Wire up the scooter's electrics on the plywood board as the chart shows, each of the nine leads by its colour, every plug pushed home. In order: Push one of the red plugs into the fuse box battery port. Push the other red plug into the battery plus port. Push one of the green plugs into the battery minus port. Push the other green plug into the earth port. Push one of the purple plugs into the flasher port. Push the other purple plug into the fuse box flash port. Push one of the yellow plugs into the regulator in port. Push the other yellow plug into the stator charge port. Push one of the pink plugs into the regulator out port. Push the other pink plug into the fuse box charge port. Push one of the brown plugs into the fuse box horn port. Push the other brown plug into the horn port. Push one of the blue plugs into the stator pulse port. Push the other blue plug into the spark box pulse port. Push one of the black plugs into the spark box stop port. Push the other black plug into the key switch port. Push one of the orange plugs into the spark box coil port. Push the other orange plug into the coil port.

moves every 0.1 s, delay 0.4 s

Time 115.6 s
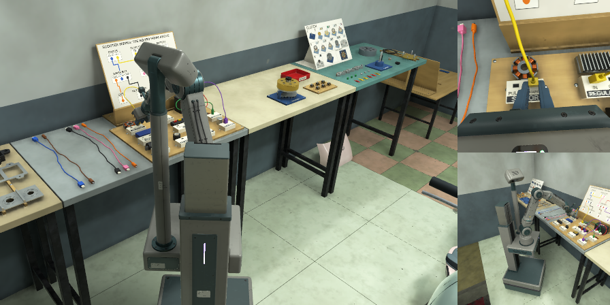C530 R402726702457576548574499568017e469637609

R501508499
R501505499e494501499
R501503499
R501501499
hold
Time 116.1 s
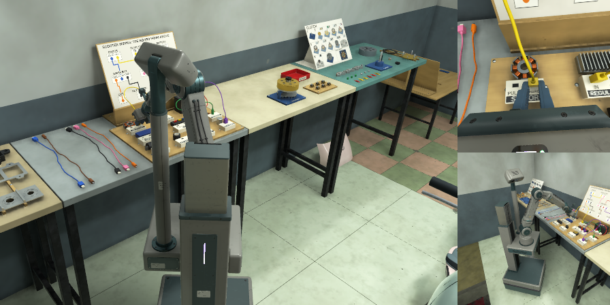C530 R402726702456575549574499567017e469637609

hold
R500500499497500498500
R500500500495500496500
R500502500495500496500
R500505499
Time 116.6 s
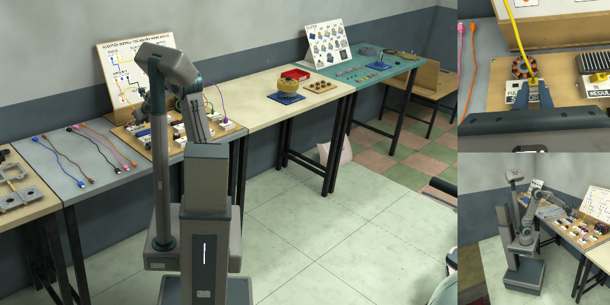C530 R402726702457576548574499568017e468637609

R501508499
R501511499
R501512499
hold
R500504499
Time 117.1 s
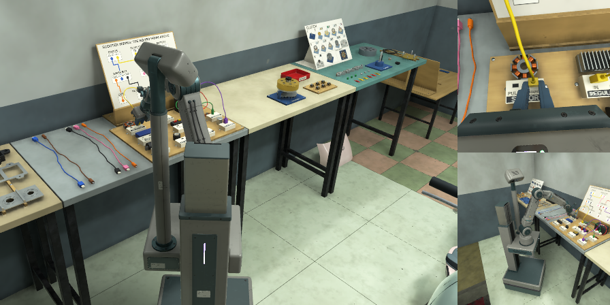C530 R402726702460580545574499568017e465638609

R500501499
R500498499
R500497499
R500496499
hold
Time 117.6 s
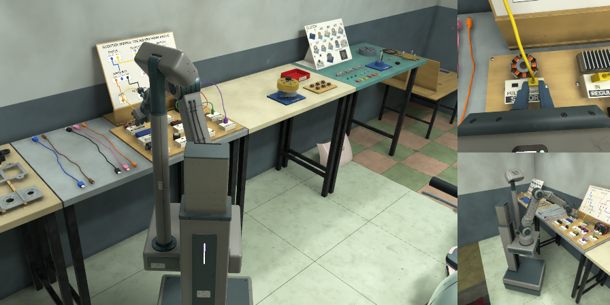C530 R402727702460580545574499568017e465638609

hold
R500499499
hold
hold
hold
R500500500
